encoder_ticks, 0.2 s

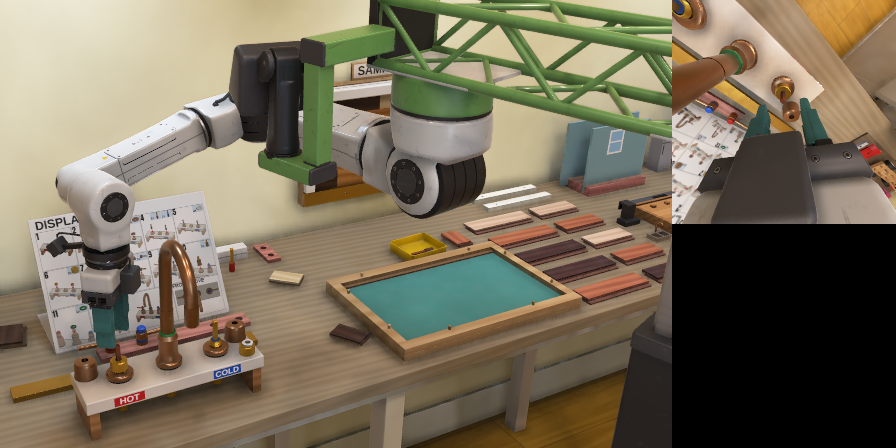R joints 7 93 -103 93 -88 77 52, 698 315 952, 0 1 -100, -56 83 0, 44. Torso joints 439. Base. Camera -320 948 1670, 60 -68 -41, -74 -67 3
2126,3103,877,3111,1045,2919,2643,44,439,0,0,2048

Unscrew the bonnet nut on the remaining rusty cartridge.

2128,3092,864,3118,1032,2907,2724,38,439,0,0,2048
